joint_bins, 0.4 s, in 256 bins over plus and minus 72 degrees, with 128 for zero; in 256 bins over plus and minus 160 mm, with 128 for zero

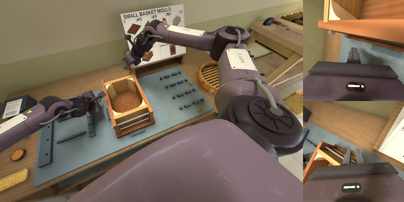R joints 87 54 -92 82 -48 6 -80, 664 -235 178, 47 39 -79, 39 -90 -21, 14. L joints 79 30 -101 94 -34 -30 -140, 595 -6 91, 57 -35 -74, -78 3 -62, 0. Torso joints 739. Base. Head -35 56. Camera 115 -41 638, 46 -32 -83, -57 -82 0

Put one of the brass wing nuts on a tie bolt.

115 148 142 141 133 139 172 0 131 106 129 88 116 157 118 1 128 128 128 128 128 128
